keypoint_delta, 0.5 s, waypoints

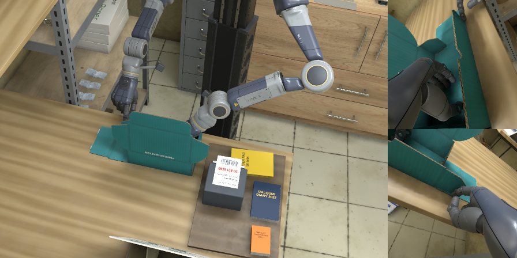R -145 1316 1249, 6 99 -10, -36 -8 -93, 0, tips 32 78 94, 29 110 121, 5 40 64, -10 38 59, -22 37 54. L 29 1307 1088, -1 99 -10, 100 1 7, 38, tips 13 -20 124, 20 -74 125, 4 -72 124, -12 -75 122, -27 -76 109. Base. Camera 2174, 5 74 67, 100 -6 0

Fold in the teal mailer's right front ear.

R479500446528495509539496507t501500500i500500501m500500500r500500499l500500501 L502514500489500498516501501t502493499i501505500m500500500r500500500 B500500500
